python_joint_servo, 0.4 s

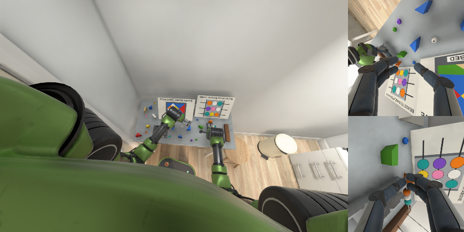R joints -12 -10 92 -2 -72 1, 508 -138 60, 76 13 -64, 63 14 77, 0, tips 0 -8 146, 12 8 147, -12 8 147. L joints -19 -10 109 -11 -78 -85, 444 42 145, 16 -58 -80, 43 77 -47, 33, tips 0 26 146, 12 -25 147, -12 -24 147. Torso joints 813. Base. Camera 91 20 957, 42 14 -90, 32 -95 0
right.servo_j([-0.206, -0.169, 1.612, -0.028, -1.265, 0.016])
right.gripper.move(0.000)
right.move_thumb(0.000, -0.008, 0.146)
right.move_index(0.012, 0.008, 0.147)
right.move_middle(-0.012, 0.008, 0.147)
left.servo_j([-0.338, -0.176, 1.911, -0.187, -1.365, -1.492])
left.gripper.move(0.033)
left.move_thumb(0.000, 0.026, 0.146)
left.move_index(0.012, -0.025, 0.147)
left.move_middle(-0.012, -0.024, 0.147)
torso.move(0.813)
base.move(0.000, 0.000, 0.000)

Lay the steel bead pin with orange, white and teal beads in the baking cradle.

right.servo_j([-0.124, -0.161, 1.584, 0.115, -1.258, -0.087])
right.move_thumb(0.000, -0.003, 0.143)
right.move_index(0.012, 0.004, 0.145)
right.move_middle(-0.012, 0.003, 0.145)
left.move_middle(-0.012, -0.025, 0.147)
